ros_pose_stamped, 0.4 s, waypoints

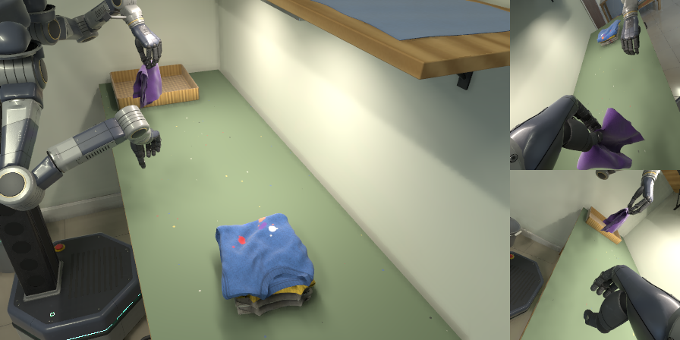R 342 -219 889, 3 10 -99, 21 97 11, 36, tips 14 21 124, 21 73 126, 4 73 125, -12 73 121, -28 75 109. L 412 184 1041, -3 5 -100, -58 81 6, 0, tips 13 -37 125, 17 -52 126, 5 -51 126, -13 -47 122, -28 -49 109. Base. Camera 336 -1324 1563, 26 79 -56, 95 -30 1
right_pose: {position: {x: 0.3421, y: -0.2186, z: 0.8890}, orientation: {x: 0.105, y: 0.993, z: 0.053, w: 0.008}}
right_gripper: {position: 0.0364}
right_thumb: {thumb_x: 0.0144, thumb_y: 0.0212, thumb_z: 0.1238}
right_index: {index_x: 0.0209, index_y: 0.0726, index_z: 0.1256}
right_middle: {middle_x: 0.0038, middle_y: 0.0726, middle_z: 0.1254}
right_ring: {ring_x: -0.0122, ring_y: 0.0733, ring_z: 0.1214}
right_little: {little_x: -0.0275, little_y: 0.0748, little_z: 0.1094}
left_pose: {position: {x: 0.4123, y: 0.1842, z: 1.0412}, orientation: {x: 0.303, y: -0.952, z: -0.028, w: 0.008}}
left_gripper: {position: 0.0000}
left_thumb: {thumb_x: 0.0133, thumb_y: -0.0368, thumb_z: 0.1250}
left_index: {index_x: 0.0174, index_y: -0.0518, index_z: 0.1258}
left_middle: {middle_x: 0.0048, middle_y: -0.0508, middle_z: 0.1258}
left_ring: {ring_x: -0.0126, ring_y: -0.0474, ring_z: 0.1219}
left_little: {little_x: -0.0278, little_y: -0.0490, little_z: 0.1091}
base: {forward: 0.0000, left: 0.0000, turn_left: 0.000}

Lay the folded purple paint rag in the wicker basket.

right_thumb: {thumb_x: 0.0146, thumb_y: 0.0212, thumb_z: 0.1239}
right_index: {index_x: 0.0207, index_y: 0.0731, index_z: 0.1254}
right_middle: {middle_x: 0.0036, middle_y: 0.0724, middle_z: 0.1256}
right_ring: {ring_x: -0.0126, ring_y: 0.0738, ring_z: 0.1218}
right_little: {little_x: -0.0270, little_y: 0.0751, little_z: 0.1092}
left_pose: {position: {x: 0.4119, y: 0.2051, z: 1.0432}, orientation: {x: 0.334, y: -0.942, z: -0.026, w: 0.006}}
left_thumb: {thumb_x: 0.0170, thumb_y: -0.0605, thumb_z: 0.1161}
left_index: {index_x: 0.0193, index_y: -0.0369, index_z: 0.1198}
left_middle: {middle_x: 0.0049, middle_y: -0.0440, middle_z: 0.1221}
left_ring: {ring_x: -0.0126, ring_y: -0.0479, ring_z: 0.1218}
left_little: {little_x: -0.0276, little_y: -0.0492, little_z: 0.1091}
base: {forward: 0.0000, left: -0.0001, turn_left: 0.000}
